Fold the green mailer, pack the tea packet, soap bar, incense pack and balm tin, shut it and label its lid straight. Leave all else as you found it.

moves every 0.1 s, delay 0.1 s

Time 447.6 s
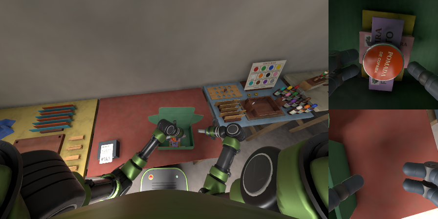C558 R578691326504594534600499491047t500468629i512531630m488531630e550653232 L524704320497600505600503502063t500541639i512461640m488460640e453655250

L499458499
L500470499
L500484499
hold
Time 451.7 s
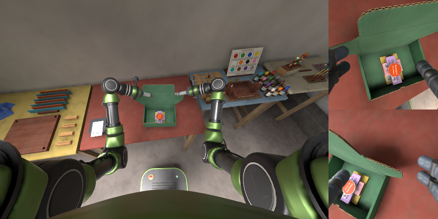C558 R533656386456572554586517547093t500445646i512554647m488555647e564648283 L470649376533580550592484465092t500555646i512446647m488446647e445649279

R480506507 L474530537511507494500
L485530524508504496500
L494517511
hold
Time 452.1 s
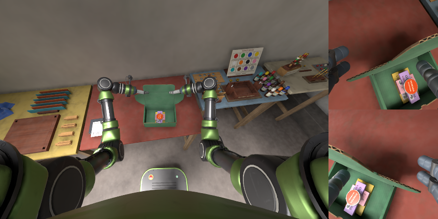C559 R528658388457572554587517547093t500445646i512554647m488555647e563648284 L464657386541573555589482458092t500555646i512446647m488446647e443647282

hold
hold
hold
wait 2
R500499500 L501499499
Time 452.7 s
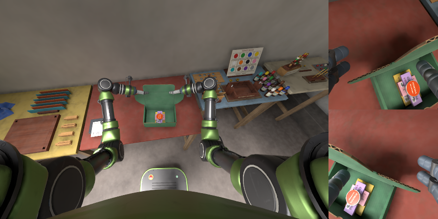C558 R528658388456572554587517547093t500445646i512554647m488555647e563648284 L464658387541572556589483458092t500555646i512446647m488446647e442648282

hold
L501499499
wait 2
L501506505501507500500
R499500500500499500500 L502512510501513500500
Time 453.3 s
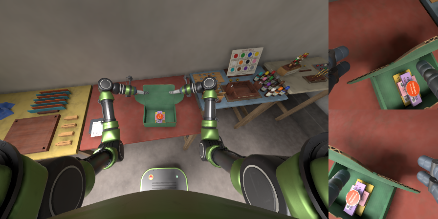C558 R528658388456572554587517547093t500445646i512554647m488555647e563648285 L464658387541572556589483457092t500555646i512446647m488446647e442648282

R498506504500493500500 L501511509500512500500
R497513509500488500500 L500507505500507500500
R498518507500489500500 L500509500
R499521503 L501515498
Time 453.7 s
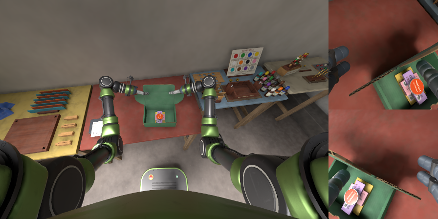C558 R527660390452572550582517554093t500445646i512554647m488555647e563647287 L464661390547572551583483447092t500555646i512446647m488446647e441645288

R500522499 L501520497
R500520497 L500520497i500501500
R500514496499504499500t500505500i500496500m500496500 L500514497499496501500t500496500i500504500m500503500
R499507496497509498500t500503500i500497500m500497500 L501507496497492501500t500498500i500502500m500502500
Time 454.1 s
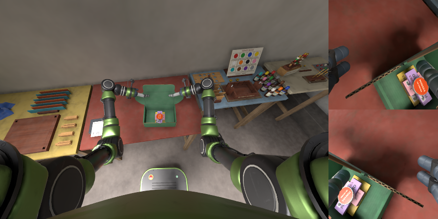C558 R527668391451572549581517556092t500445646i512554647m488554647e563646288 L464668389547572551583483448091t500555646i512447647m488447647e441646286

R498502495496512498500t500505500i500496500m500496500 L502501495496488502500t500495500i500504500m500504500
R499499494496513498500t500501500i500498500 L502499494496487502500t500498500i500501500m500502500
R500498492496515499500t500505500i500496500m500496500 L501498492496485502500t500495500i500505500m500504500
R500497491496516499500t500501500i500499500m500499500 L501497491496484501500t500499500i500502500m500502500
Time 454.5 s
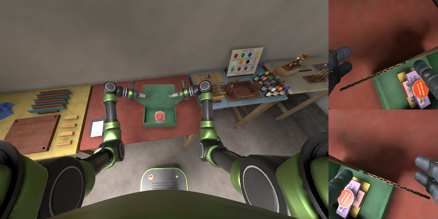C558 R527669389459575551588517545085t500449646i512550647m488551647e562648284 L465669388539575553590483459085t500551646i512449647m488449647e443647282

R501497491496518500500t500505500i500497500m500497500 L500497491496482500500t500495500i500504500m500504500
R500496491496518500500t500501500i500499500m500499500 L500497491496481500500t500499500i500501500m500501500
R498496490496519500500t500506500i500495500m500495500 L502496490496481499500t500495500i500504500m500504500
R496495490496519501500t500511499i500492500m500491500 L504495490496481499500t500491500i500507500m500507500
